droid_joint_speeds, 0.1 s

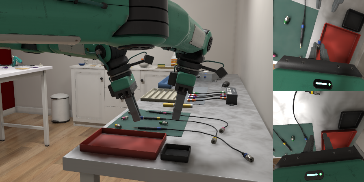R joints 89 9 -98 47 -73 87 -106, 742 -53 76, -17 13 -98, -61 -79 0, 30. L joints 83 25 -91 94 -109 69 -145, 652 18 63, 29 -21 -93, -61 -79 -1, 11. Torso joints 630. Camera 250 -693 284, 48 86 -18, 87 -49 0

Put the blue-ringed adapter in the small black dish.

[0.06, 0.45, 0.02, 0.29, -0.02, 0.07, -0.15, 0.73, 0.04, -0.57, -0.01, -0.50, 0.16, 0.21, 0.02, 1.00, 0.000]
